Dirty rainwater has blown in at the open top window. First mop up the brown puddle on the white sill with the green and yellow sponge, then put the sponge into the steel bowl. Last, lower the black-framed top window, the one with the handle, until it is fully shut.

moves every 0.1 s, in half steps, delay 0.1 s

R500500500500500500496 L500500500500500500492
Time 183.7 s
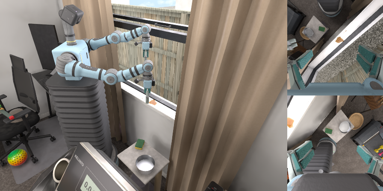C532 R511655495500600500499500400120e454617496 L508616570500600500501500600120e452576585

R500512502504492496500 L510496497502506494500
R502532502508480492494 L528490492503518482485e506520494
R504546502511472487500 L538484490503526476500e506528492
R504550504513468485497 L539480488505528474488
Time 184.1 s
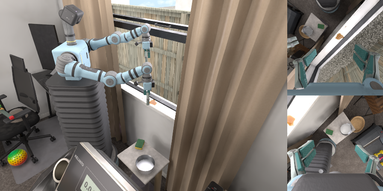C532 R512661496505600505511504401112e452623494 L512614569510599501512498599103e453579583

R500548504513468485500 L536472490507528476500
R496546504513470485496 L530464492507530478487
R492546504513470485500 L522454495509532479500
R488544505513470485497 L516448495511532481486
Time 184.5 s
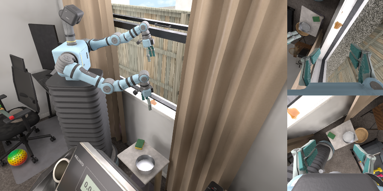C532 R511671497513598517535511407105e447634491 L519607567526596502533489594083e452578582

R486542505513470485500 L510444497511532483500
R486542505513470483496 L506440500511532483485
R484542507513470483500 L502436502513532485500
R482540507511470485497 L498438502515530487485
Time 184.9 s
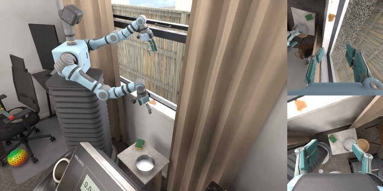C532 R509680498519594529556514418098e440643486 L520594567538593502552477582060e451573582

R480542505511470485500 L496434504517532487500
R480540505513470485500 L494436506519530487486
R478540507513470483500 L492436508521530489500
R476538505513470483500 L490440509521528489486
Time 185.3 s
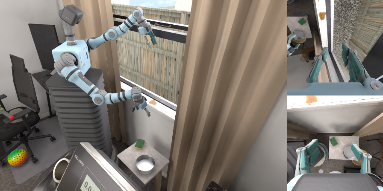C532 R504689499521588542575513435095e433649482 L519580568547588505567461564038e447566582

R476538505513470483500 L491442513524526491500
R474538505513470483497 L491444517526526491486
R474538507511472483500 L493448522528524490500
R474538507511470483500 L495454526530522492489
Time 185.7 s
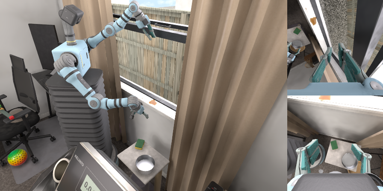C532 R499697500521581554588507454095e427653478 L517568571554583511574446541017e444561582

R474536507511470485500 L496460530530520494500
R472536506511472485500 L496460534532518494491
R478526503509480487500 L496462538534516496500
R490512503504490494500 L496464538536514498500
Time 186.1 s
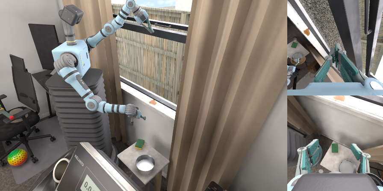C532 R494704502518574564596500472092e425655476 L517560578560577522576437517000e443558582

L494464538536514500500
L494464538536512500500
L494464536536512500500
L492466532538510502500
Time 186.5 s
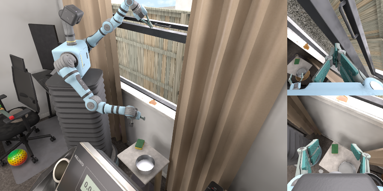C532 R494704502518574564596500474092e425654476 L515552586562570535576436492000e441555582

L492468529538510502500
L489470525536508502500
L485472519536508502500
L481474515538506504500
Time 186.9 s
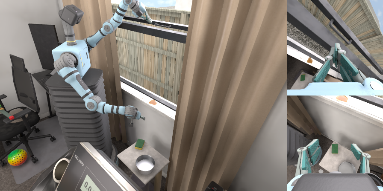C532 R494704502518574564596500473092e425655476 L513545592564560547576442470000e442558581

L477478511538506504500
L472480508538506502500
L476486505528502500500
L488496503514498501500
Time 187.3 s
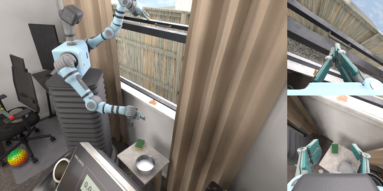C532 R494704502518574564596500473092e425655476 L508541593566548558575453453000e445566576

L498502502504498502500
hold
hold
R500502500 L498502500
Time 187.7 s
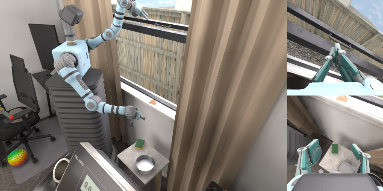C532 R494704502518574564596500473092e425655476 L508541594566547559575455452000e445567576

R498508500e498508500 L498508500e500508500
R498518500e498520500 L500518500e500518500
R500528500e498530498 L500528500e498526500
R502534500e500538498 L500534500e498532500
